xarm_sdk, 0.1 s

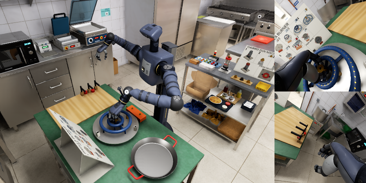R 361 -386 1097, 0 0 -100, 100 0 0, 36, tips 15 22 124, 21 72 125, 4 73 126, -13 73 122, -28 75 110. L 532 262 955, -1 1 -100, -100 -4 1, 21, tips 17 -28 124, 23 -63 125, 6 -66 125, -9 -40 63, -21 -39 57. Base. Camera 854 1087 1819, -42 -69 -59, -86 51 2
right.set_servo_cartesian([361.0, -386.4, 1097.1, 180.0, -0.1, 89.8])
right.set_gripper_position(318)
right.move_thumb(14.7, 21.5, 124.2)
right.move_index(21.2, 72.3, 125.2)
right.move_middle(3.6, 72.7, 125.5)
right.move_ring(-12.9, 72.8, 121.8)
right.move_little(-27.9, 74.6, 109.7)
left.set_servo_cartesian([532.4, 262.2, 955.1, 179.6, 0.3, -87.6])
left.set_gripper_position(188)
left.move_thumb(17.5, -28.4, 123.8)
left.move_index(23.5, -63.4, 124.8)
left.move_middle(5.8, -65.7, 124.6)
left.move_ring(-9.4, -40.1, 63.2)
left.move_little(-21.0, -39.0, 57.1)
base.move(0.0, 0.0, 0.0)

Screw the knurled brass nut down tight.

right.set_servo_cartesian([361.7, -386.5, 1097.2, 180.0, -0.1, 89.7])
right.set_gripper_position(317)
right.move_thumb(14.6, 21.6, 124.2)
right.move_index(21.2, 71.7, 125.2)
right.move_little(-27.8, 74.8, 109.7)
left.set_servo_cartesian([533.6, 263.9, 956.0, 179.6, 0.3, -110.1])
left.set_gripper_position(59)
left.move_thumb(16.5, -54.3, 114.7)
left.move_index(21.5, -50.4, 120.8)
left.move_middle(5.8, -53.7, 119.6)
left.move_ring(-10.4, -40.2, 60.8)
left.move_little(-20.0, -40.0, 54.1)
